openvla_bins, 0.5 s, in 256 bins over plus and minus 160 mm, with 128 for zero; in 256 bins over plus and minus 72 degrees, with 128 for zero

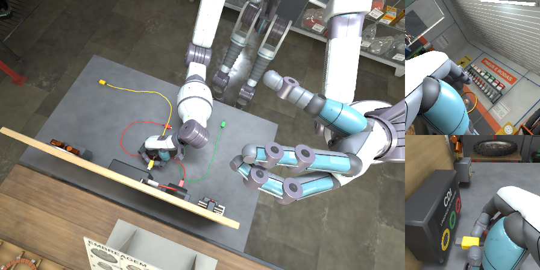R -210 115 884, -33 73 60, -88 -47 9, 4, tips 22 39 133, 27 72 136, 9 56 78. L 77 -25 259, -91 -43 1, 34 -72 61, 119, tips 21 13 152, 30 -130 154, 6 -130 154. Camera 935, 8 -33 -94

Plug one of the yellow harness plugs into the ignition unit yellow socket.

125 134 124 128 129 131 0 127 129 128 128 128 128 128 128 128 128 128 128 128 128 128 255 128 128 128 128 128 128 128 128 128
